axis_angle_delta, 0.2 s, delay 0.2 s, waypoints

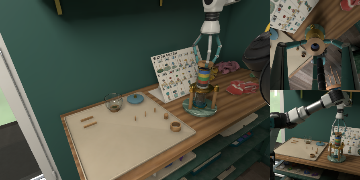R 84 -714 276, 0 0 -100, -85 52 0, 70, tips 0 -40 199, 35 21 199, -37 22 199. Base. Camera 225 164 575, 23 -85 -47, -97 -23 -6

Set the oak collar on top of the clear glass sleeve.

position: 0.0 0.0 -1.0; rotation: -0.62 -0.58 -0.52 0.2; gripper: 5.5; thumb: 0.0 1.2 -0.2; index: -1.9 -1.0 -0.4; middle: 1.8 -1.0 -0.3
base: 0.0 0.1 0.0
